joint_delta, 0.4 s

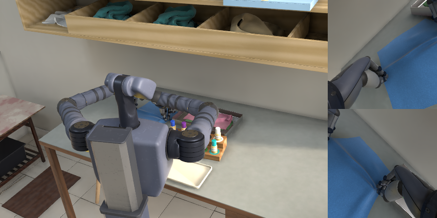R joints 81 5 -88 75 43 -82 82, 631 48 16, 2 0 -100, 99 -15 2, 0, tips 15 33 123, 23 44 123, 6 43 123, -10 43 56, -22 42 51. L joints 83 45 -91 73 80 -46 10, 690 262 15, 2 0 -100, -93 36 -2, 0, tips 15 -43 124, 24 -46 124, 6 -44 124, -10 -43 56, -22 -42 51. Torso joints 573. Base. Camera -1021 -513 1128, 81 28 -52, 27 -96 -10

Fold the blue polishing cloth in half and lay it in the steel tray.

R499500499499499501500500t505537482i494486493m497487491r500500500l501500500 L504500503499503493498509t500518501i500476502m501478502r500502508l501502505 B500500500
